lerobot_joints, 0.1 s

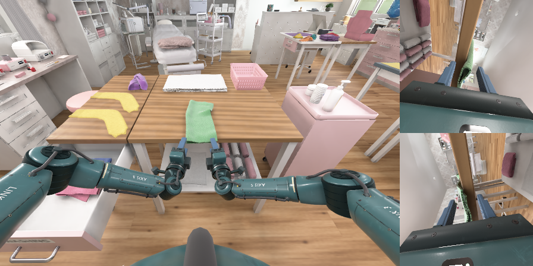R joints 58 21 -105 81 -42 -65 30, 605 -55 795, 99 15 -3, -3 -3 -100, 50. L joints 69 21 -120 85 -32 -72 40, 598 68 804, 99 -15 -5, 5 2 100, 50. Torso joints 342. Base. Head 0 40. Camera 114 0 1280, 77 0 -64, 0 -100 0
{"right_j1.pos": 57.6, "right_j2.pos": 21.5, "right_j3.pos": -104.6, "right_j4.pos": 80.5, "right_j5.pos": -41.5, "right_j6.pos": -64.7, "right_j7.pos": 29.8, "right_grip.pos": 45, "left_j1.pos": 69.0, "left_j2.pos": 20.6, "left_j3.pos": -120.5, "left_j4.pos": 85.2, "left_j5.pos": -32.2, "left_j6.pos": -71.6, "left_j7.pos": 40.4, "left_grip.pos": 45, "t1.pos": 342.2, "forward.pos": 0.0, "left.pos": 0.0, "turn_left.pos": 0.0, "pan.pos": 0.1, "tilt.pos": 40.1}

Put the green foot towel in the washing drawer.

{"right_j1.pos": 57.9, "right_j2.pos": 21.2, "right_j3.pos": -105.0, "right_j4.pos": 80.0, "right_j5.pos": -41.3, "right_j6.pos": -64.5, "right_j7.pos": 30.2, "right_grip.pos": 45, "left_j1.pos": 69.0, "left_j2.pos": 20.4, "left_j3.pos": -120.4, "left_j4.pos": 84.6, "left_j5.pos": -32.2, "left_j6.pos": -71.3, "left_j7.pos": 40.5, "left_grip.pos": 45, "t1.pos": 342.6, "forward.pos": 0.1, "left.pos": 0.0, "turn_left.pos": 0.0, "pan.pos": 0.1, "tilt.pos": 40.1}
